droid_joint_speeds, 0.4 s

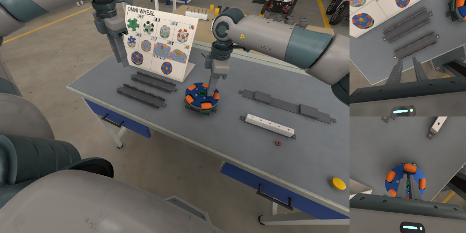R joints 93 2 -89 81 -88 92 -34, 599 105 93, 0 0 -100, -92 -39 0, 9. L joints 113 73 -99 108 101 -100 18, 510 475 183, 0 0 -100, -30 -95 0, 35. Torso joints 606. Base. Camera 122 37 523, 54 27 -80, 45 -89 0

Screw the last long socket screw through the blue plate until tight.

[0.02, 0.00, -0.02, -0.01, 0.03, -0.02, 2.14, 1.00, 0.00, 0.00, 0.00, 0.00, 0.00, 0.00, 0.00, 0.73, 0.000, 0.000, 0.000, 0.000]
